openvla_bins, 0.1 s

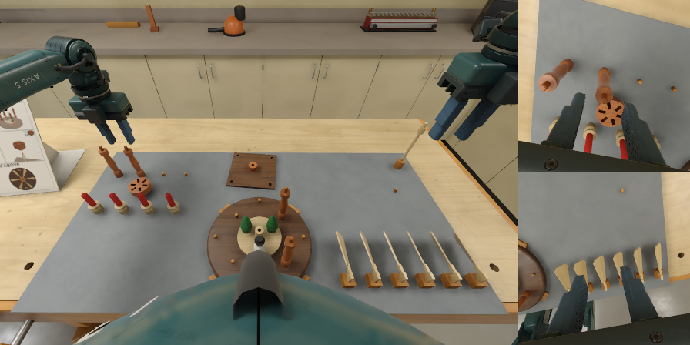R 333 -71 382, 0 68 73, 100 0 0, 36. L -368 -90 587, 0 68 73, 100 0 0, 40. Base. Head 0 47. Camera 522, 0 -68 -73

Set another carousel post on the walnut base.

128 128 128 128 128 128 84 128 130 130 128 128 128 94 128 128 128 128 128
